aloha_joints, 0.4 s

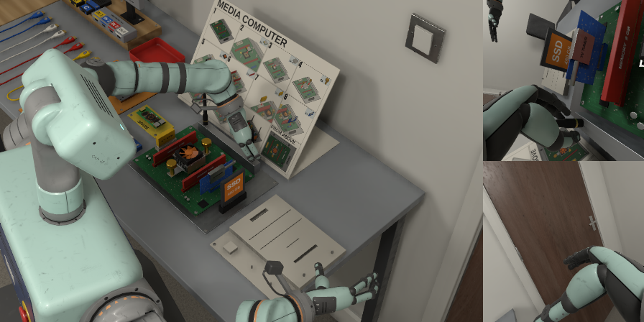R joints 1 14 -12 143 11 -72 111, 440 -177 257, 72 60 -34, 67 -74 11, 81, tips 13 -10 103, 18 89 104, 3 90 105. L joints 45 60 -48 68 135 -69 -91, 536 332 62, 37 -5 -93, 14 99 0, 25, tips 12 -20 104, 18 -58 105, 3 -58 106. Torso joints 291. Base. Camera -85 -733 1306, 34 61 -72, 88 -48 1
[0.779, 1.053, -0.840, 1.186, 2.362, -1.212, -1.585, 0.31, 0.012, -0.020, 0.104, 0.018, -0.058, 0.105, 0.003, -0.058, 0.106, 0.009, 0.238, -0.208, 2.503, 0.186, -1.251, 1.941, 1.00, 0.013, -0.010, 0.103, 0.018, 0.089, 0.104, 0.003, 0.090, 0.105, 0.291, 0.000, 0.000, 0.000]

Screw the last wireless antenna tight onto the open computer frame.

[0.792, 1.093, -0.833, 1.237, 2.371, -1.228, -1.535, 0.30, 0.013, -0.021, 0.104, 0.018, -0.058, 0.105, 0.003, -0.058, 0.105, 0.008, 0.238, -0.208, 2.503, 0.186, -1.251, 1.941, 1.00, 0.013, -0.010, 0.103, 0.018, 0.089, 0.104, 0.003, 0.090, 0.105, 0.291, 0.000, 0.000, 0.000]
